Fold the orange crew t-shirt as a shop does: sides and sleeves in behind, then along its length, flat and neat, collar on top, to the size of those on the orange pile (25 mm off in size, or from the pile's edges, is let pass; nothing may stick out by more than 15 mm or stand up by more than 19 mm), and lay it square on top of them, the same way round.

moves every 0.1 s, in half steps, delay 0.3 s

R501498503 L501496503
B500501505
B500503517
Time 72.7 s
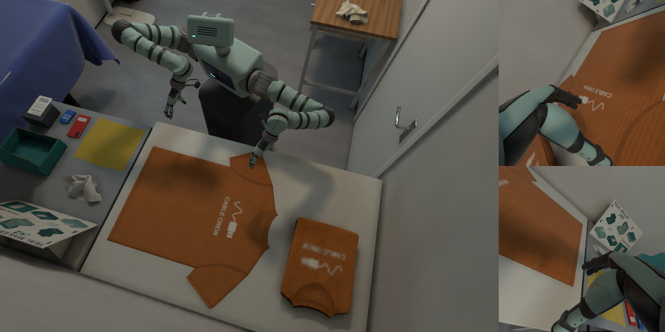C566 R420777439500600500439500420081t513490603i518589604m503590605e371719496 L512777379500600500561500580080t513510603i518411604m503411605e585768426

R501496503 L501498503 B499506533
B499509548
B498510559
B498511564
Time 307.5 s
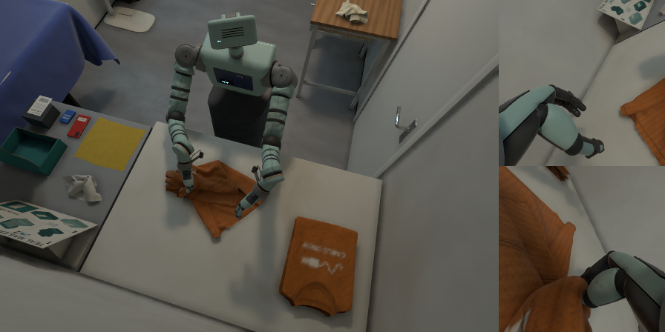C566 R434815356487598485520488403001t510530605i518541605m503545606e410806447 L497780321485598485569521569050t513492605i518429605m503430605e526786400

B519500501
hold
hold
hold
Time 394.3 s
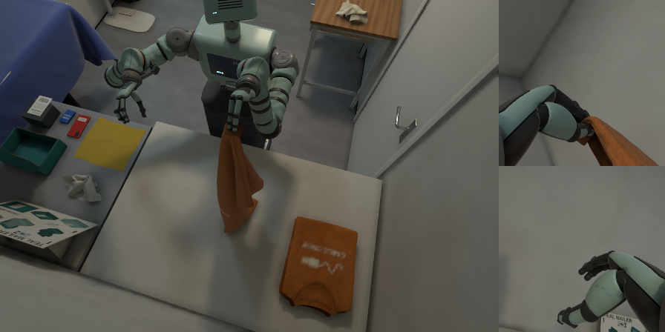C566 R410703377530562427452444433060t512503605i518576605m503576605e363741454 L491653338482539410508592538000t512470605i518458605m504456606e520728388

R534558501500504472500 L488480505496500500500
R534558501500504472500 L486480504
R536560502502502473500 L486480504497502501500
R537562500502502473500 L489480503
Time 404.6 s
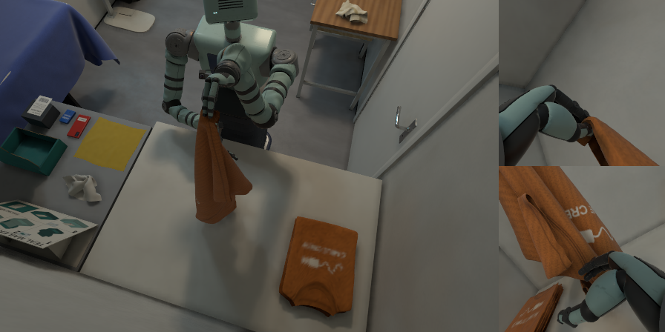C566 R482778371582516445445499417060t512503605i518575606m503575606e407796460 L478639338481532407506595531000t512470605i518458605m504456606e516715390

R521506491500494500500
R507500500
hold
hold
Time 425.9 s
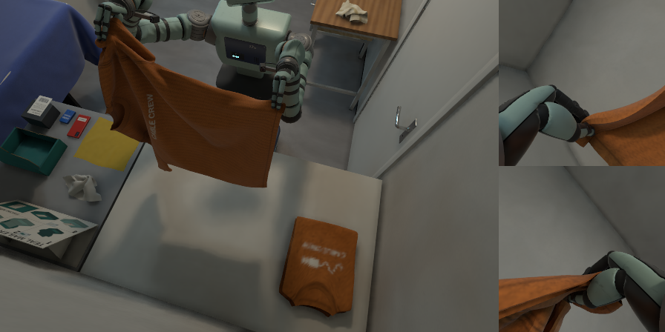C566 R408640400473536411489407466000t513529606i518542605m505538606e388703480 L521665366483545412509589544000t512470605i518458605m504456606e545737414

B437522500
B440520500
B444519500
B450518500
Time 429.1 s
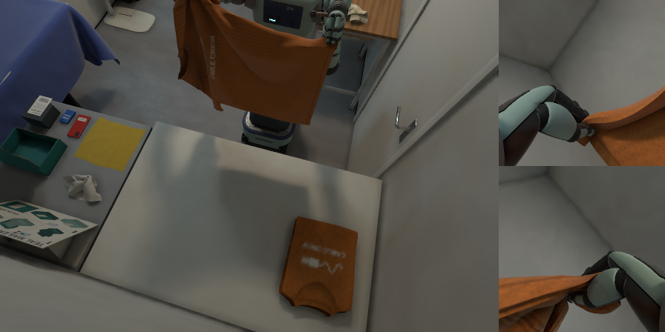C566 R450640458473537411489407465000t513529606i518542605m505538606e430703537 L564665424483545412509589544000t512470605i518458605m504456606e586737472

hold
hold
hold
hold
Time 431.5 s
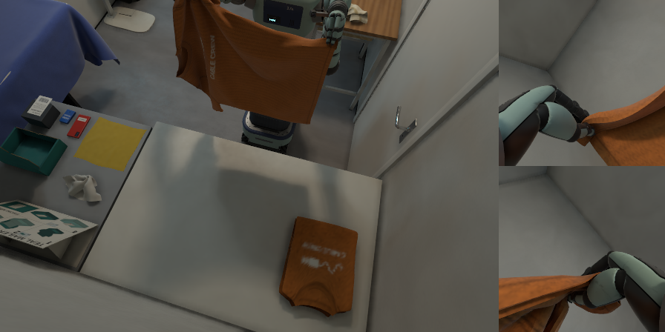C566 R450640458473536411489407465000t513529606i518542605m505538606e430703537 L563665424483545412509589544000t512470605i518458605m504456606e586737472

hold
hold
hold
hold
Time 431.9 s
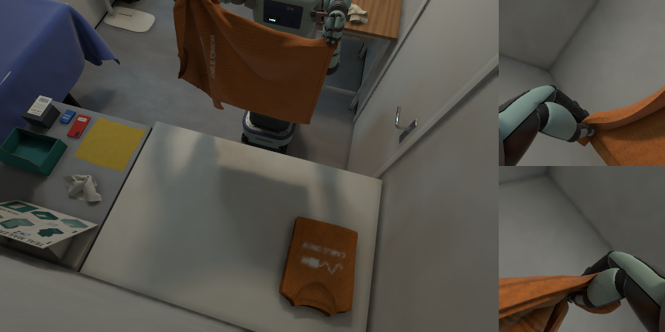C566 R450640458473536411489407465000t513529606i518542605m505538606e430703537 L563665424483545412509589544000t512470605i518458605m504456606e586737472

hold
hold
hold
hold
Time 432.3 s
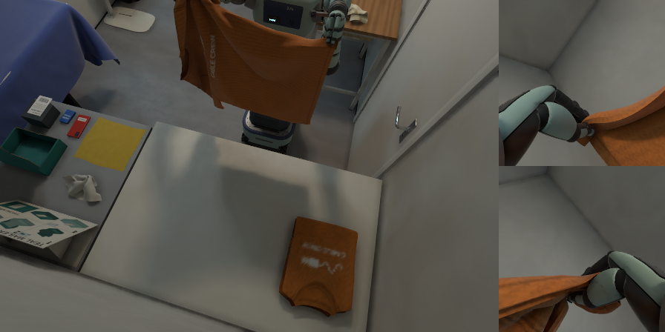C566 R450640458473536411489407465000t513529606i518542605m505538606e430703537 L563665424483545412509589544000t512470605i518458605m504456606e586737472

hold
hold
hold
hold
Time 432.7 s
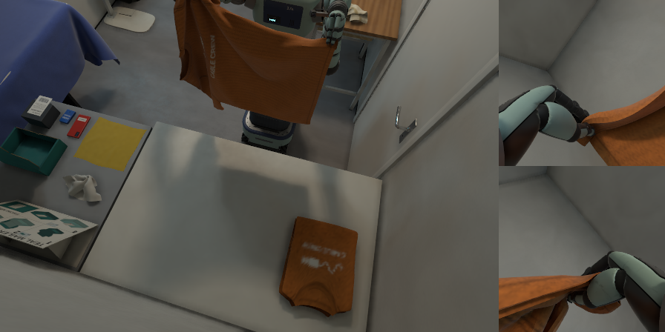C566 R450640458473536411489407465000t513529606i518542605m505538606e430703537 L563665424483545412509589544000t512470605i518458605m504456606e586737472

hold
hold
hold
hold
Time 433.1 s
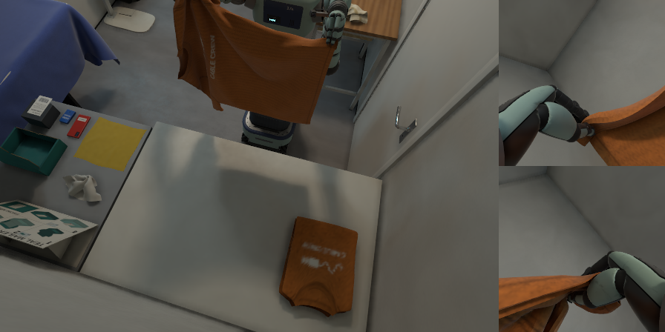C566 R450640458473536411489407465000t513529606i518542605m505538606e430703537 L563665424483545412509589544000t512470605i518458605m504456606e586737472

hold
hold
hold
hold
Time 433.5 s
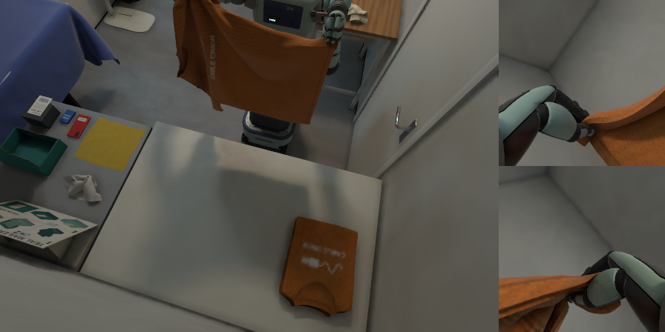C566 R450640458473536411489407465000t513529606i518542605m505538606e430703537 L563665424483545412509589544000t512470605i518458605m504456606e586737472

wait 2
R500516504503500499500 L502504504503500499500
R498534508505500499500 L504510505504502500500
R497538510508500498500 L503512506504502500500
R496540507508500498500 L501512505504502498500
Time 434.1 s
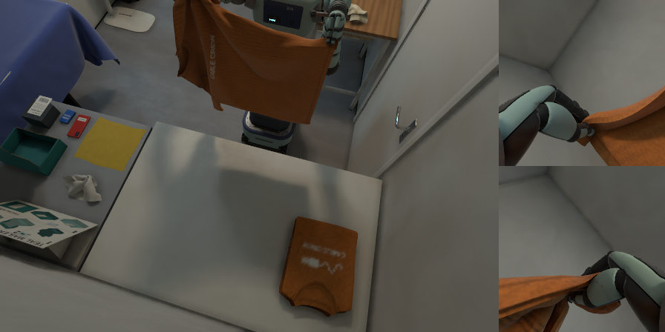C566 R450640458473537411489407465000t513529606i518542605m505538606e430703537 L564665424483546413509589545000t512470605i518458605m504456606e586737472

R496540507508500498500 L504512505505502499500
R498538508508500498500 L504512505505502499500i495529481
R498538508508500498500 L503512506505502499500
R498540508508500498500 L503512506
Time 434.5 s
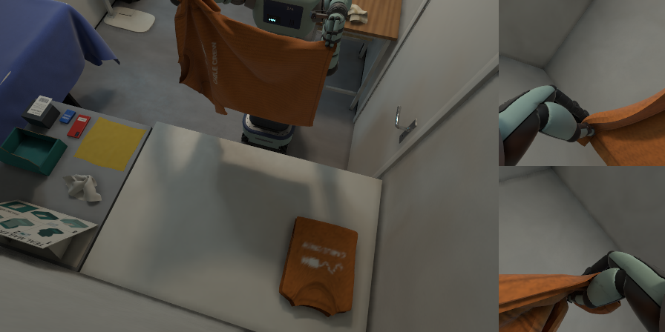C566 R448650460473542413488409460000t513529606i518542605m505538606e426707540 L564669424482549414510587548000t512470605i518458605m504456606e586739472

R498540508508500498500 L502512504504502500500
R496538507508500498500 L502512504505502499500
R497538505508500498500 L504512505505502499500
R499540506508500498500 L504512505505502499500
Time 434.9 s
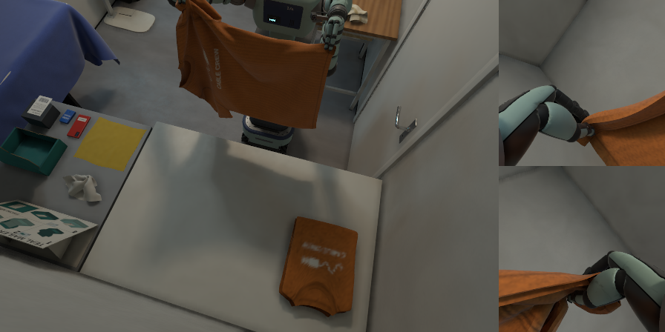C566 R447660461474547416486412455000t513529606i518542605m505538606e423711543 L564672425482552416512586550000t512470605i518458605m504456606e585741473

R498540508509500496500 L504512505504502500500
R498538508509500496500 L503512506504500500500
R498538508508500498500 L503512506505500499500
R496538507508500498500e491506520 L504512505505502499500
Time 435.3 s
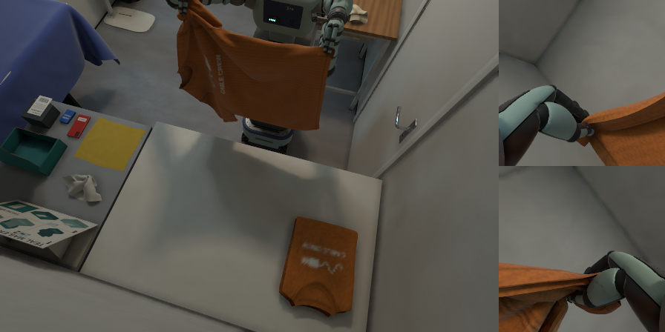C566 R446670462475553419484415450000t513529606i518542605m505538605e420715547 L564676426481555419513583554000t512470605i518458605m504456606e584742473

R500538504510500499500e493504517 L502514504505502499500
R500536504510500499500e495512509 L502518504507502500500
R502534504508500498500e495510509 L505520503508502498500
R502534504509500496500e496510507 L505518503508502498500
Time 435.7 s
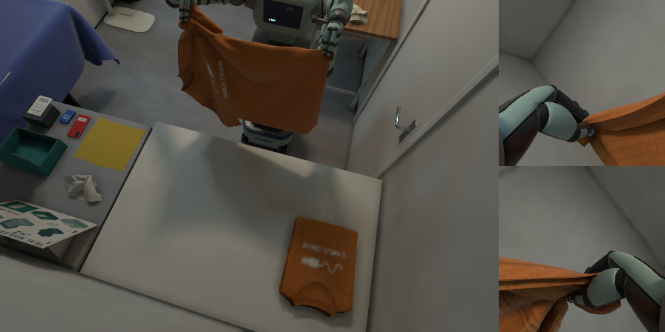C566 R445679463476558422483419444000t513529606i518542605m505538605e418718551 L564679426480559421514581557000t512470605i518458605m504456606e583744474

R502534504511500497500e497510505 L502518504508502498500
R502534504510500499500 L502518504506502497500
R502534504508500498500 L504518505505502499500
R502536504509500496500 L504520505507502500500
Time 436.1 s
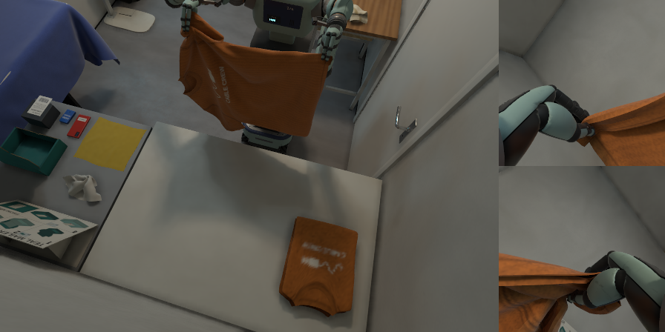C566 R445688463477564427481423439000t513529606i518542605m505538605e417720554 L564684427480563425516577561000t512470605i518458605m504456606e582746475

R502534504509500496500 L503518502508502498500
R501534503511500497500 L502518501508502498500
R501534503510500499500 L502518504508502498500
R502534504508500498500 L504518505506500497500
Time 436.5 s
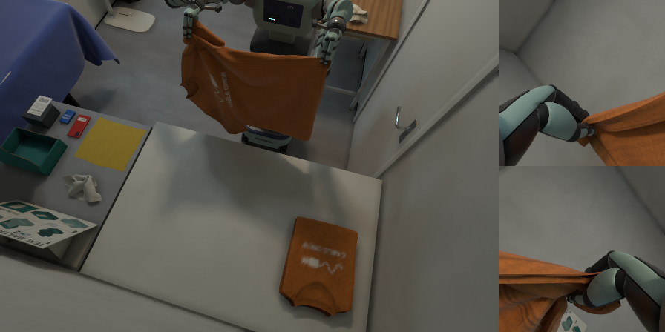C566 R445697464479569431479428434000t513529606i518542605m505538605e416722556 L565689427480567429518574565000t512470605i518458605m504456606e581749476

R502534504509500496500 L504518505505502499500e505514499
R502532504508500498500 L502516504507502500500e512512495
R503518502505500499500 L503508502e509506496
R503502502 Le503502499
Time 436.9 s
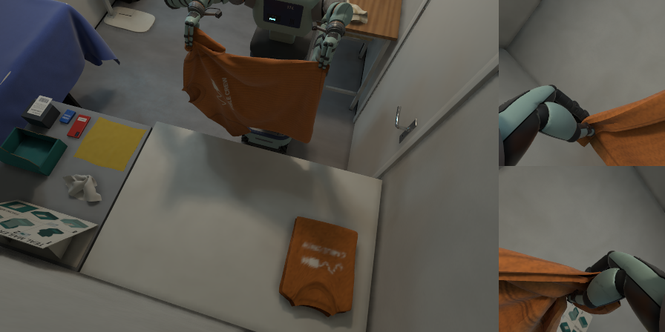C566 R445706464480574436478433429000t513529606i518541605m505538605e415724558 L565694427480571433521570568000t512470605i518458605m504456606e579750477

hold
hold
hold
hold
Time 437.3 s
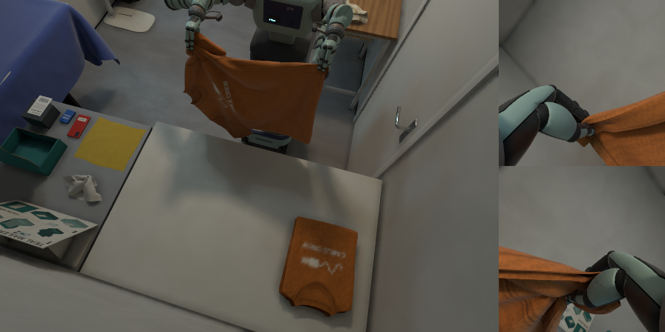C566 R445710464481577438477436427000t513529606i518541605m505538605e415726558 L565696427480573435521568570000t512470605i518458605m504456606e581752476

hold
L503498502
hold
hold
hold
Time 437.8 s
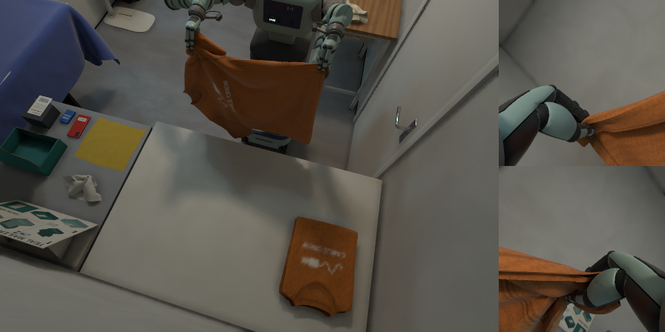C566 R445710464481577438477436427000t513529606i518541605m505538605e415726558 L565696427480573435521568570000t512470605i518458605m504456606e580752476

R503498502t503528488i498484492
R503502502t503526489i498485493m500493496
Rt502525490i498486494
Rt503523491i499487494
Ri499487494m502495497
Rt503522492i499488495
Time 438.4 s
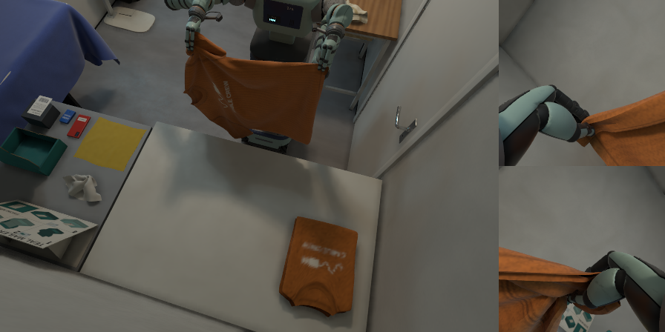C566 R445711464481577439477436427000t512529606i517542605m503537605e415726558 L565696427480573435521568570000t512470605i518458605m504456606e581752476

Ri500489495
R502498501t503522492 L503500502
R500512500e499514497 L503512499e486516501
R501532498e497532494 L501530498e465530501
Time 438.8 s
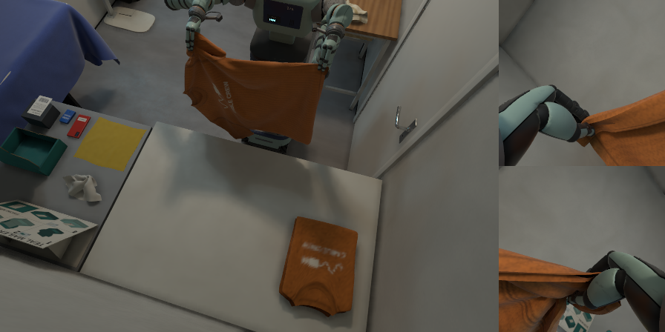C566 R445711464481577439477436427000t511528606i515541605m505537605e415726558 L565696427480573435521568570000t512470605i518458605m504456606e581752476

R501544498502500501500e496546491 L499544497501500498500e456542500
R500546500t503523492i502491496e495548493 L501548498e455544502
R501542503e493544496 L501542503500500500500e455540502
R504532505e494540494 L503532506e451530502
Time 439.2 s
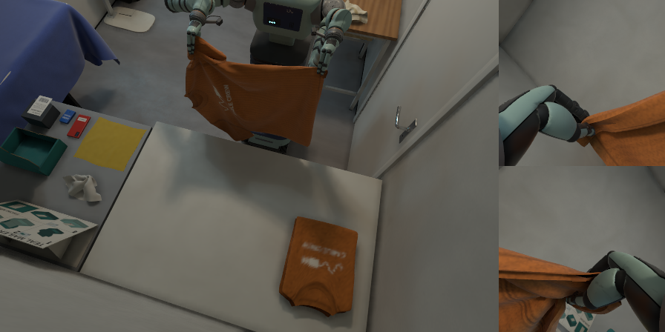C566 R445716464481577439477436427000t511527606i515540604m506537605e414729558 L565702427480573435521568570000t512470605i518458605m504456606e577756477

R505516507e495530493 L506518510e446512501
R504500509 L506500510e456496505
R505492507 Le478494506
R504492505498498499500
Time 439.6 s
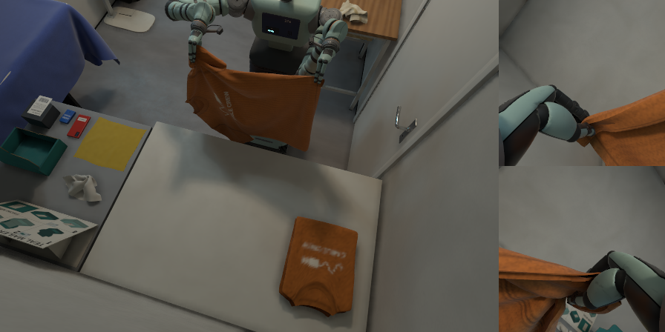C566 R445726463481577439477436426000t511527606i515540604m506537605e413739557 L564712427480574435522568570000t512470605i518458605m504456606e566764477

hold
hold
hold
hold
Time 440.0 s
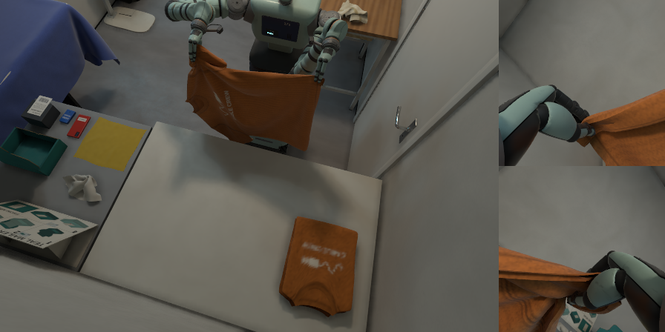C566 R445725464482577438478436427000t511527606i515540604m506537605e412740557 L565711428480574435522568570000t512470605i518458605m504456606e560762478

R503518502 L503520502e516530500
R505538503502502501500 L502542504503500499500e528552500
R503546502 L503550502e534558501
R504548500503500499500 L504550500504500500500e538556501
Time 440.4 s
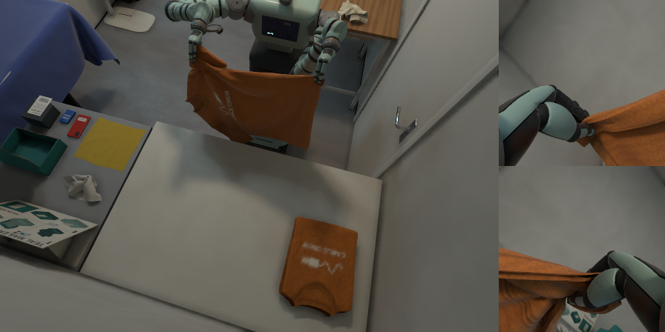C566 R445726464482577438478436427000t511527606i515540604m506537605e412740557 L565712427480574435522568570000t512470605i518458605m504456606e560763478

R502546501 L504548500504500500500e542554503
R502546501503500499500 L504550500505500499500e544554507
R503546502504500500500 L503550502e548552509
R503546502504500500500 L503548502504502500500e551550511
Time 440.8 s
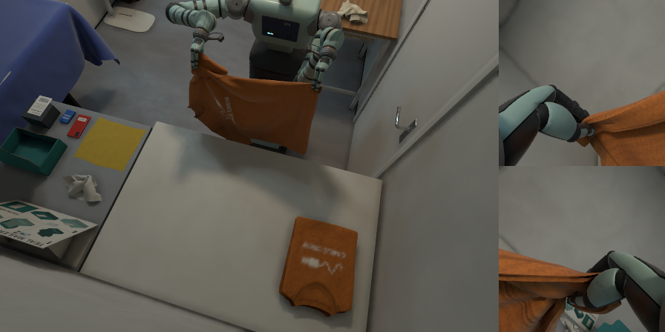C566 R445737464481578440477437426000t511527606i515540604m506537605e412744559 L565723427481575437522566572000t512470605i518458605m504456606e566774479

R503546502503500499500 L502550501504502500500e553548512
R503544502503500499500 L502550501505500499500e557546514
R502546501503500499500 L504550500505500499500e558542515
R502546501503500499500 L504548500e557538517
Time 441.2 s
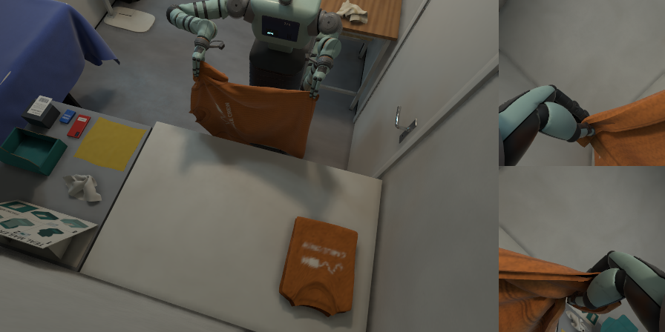C566 R445747464481579442477439424000t511527606i515540604m506537605e411749561 L565734427482577439522564574000t512470605i518458605m504456606e576786481

R502546501503500499500 L503548502504502500500e543538522
R502546501503500499500 L503548502505502499500e527534525
R503546502503500499500 L502550501505500499500
R503546502503500499500 L502550501
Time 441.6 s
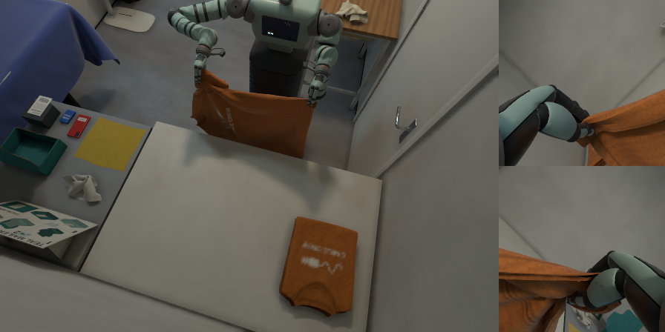C566 R445759464482580443477441423000t511527606i515540604m506537605e411754563 L565747427483579442523561576000t512470605i518458605m504456606e589795484

R502544501503500499500 L502548501504500500500
R502542501503500499500 L503544502
R502524501 L503526502503500499500
R502506504
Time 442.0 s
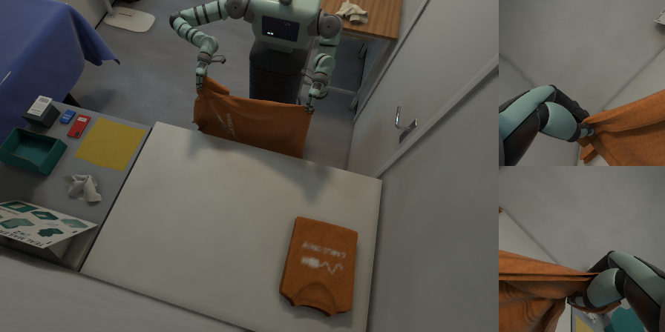C566 R445770464483582445476442422000t511527606i515540604m506537605e412760564 L565759427483581444523558578000t512470605i518458605m504456606e594803491

L502498501
hold
R502496501
hold
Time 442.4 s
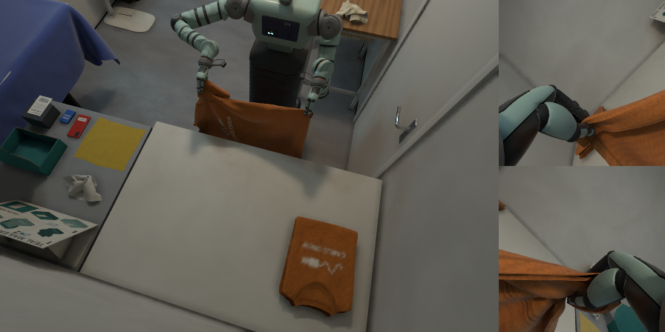C566 R445775464483582446476443421000t511527606i515540604m506537605e413764564 L565764427483582446524557579000t512470605i518458605m504456606e596807495

R500496500
R501496498
hold
hold
hold
